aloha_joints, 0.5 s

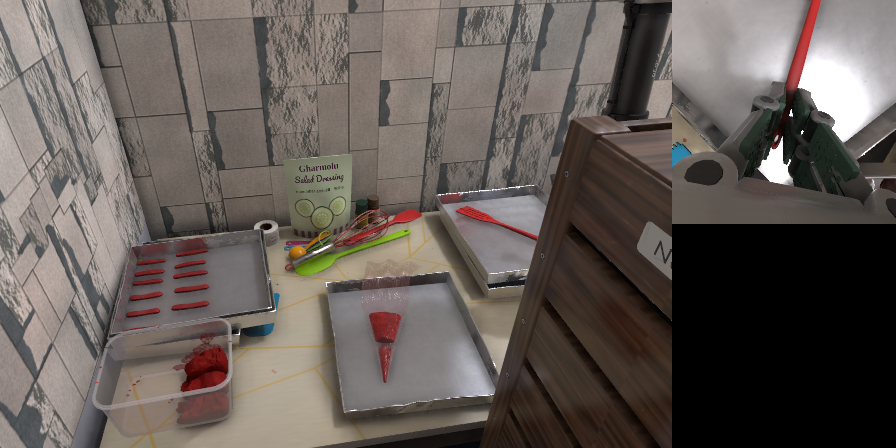R joints -3 86 102 -22 -23 -11, 761 -83 57, 23 16 -96, 58 -81 0, 10. Camera 86 465 624, 82 -12 -56, -15 -99 -2
[-0.048, 1.497, 1.781, -0.393, -0.410, -0.189, 0.09]

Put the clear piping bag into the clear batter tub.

[-0.048, 1.496, 1.781, -0.392, -0.412, -0.191, 0.36]
